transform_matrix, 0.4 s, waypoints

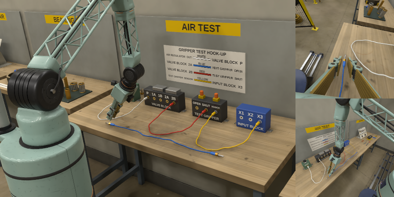R 650 319 72, -4 58 -82, 100 8 0, 25. Base. Camera -595 -1039 909, 70 60 -38, 62 -78 -10
matrix: -0.072 0.996 -0.045 0.650 0.813 0.084 0.576 0.319 0.577 0.005 -0.817 0.072; gripper: 0.025
base: 0.000 0.000 0.000

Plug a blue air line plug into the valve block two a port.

matrix: -0.049 0.998 -0.043 0.652 0.811 0.065 0.581 0.320 0.583 -0.006 -0.813 0.030
